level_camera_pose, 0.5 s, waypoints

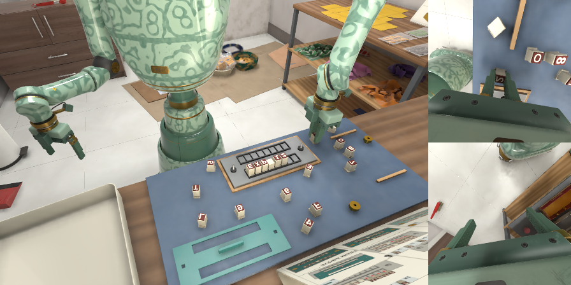R -535 583 594, 0 100 0, 98 0 -22, 110. L 294 549 596, 0 100 0, 29 0 -96, 19. Base. Camera 585, -4 69 73, 100 5 0
R366646398500600500598500478110 L574637399500600500529500404019 B500500500

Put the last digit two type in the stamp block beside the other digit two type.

R366646399500600500598500478110 L574630399500600500530500405011
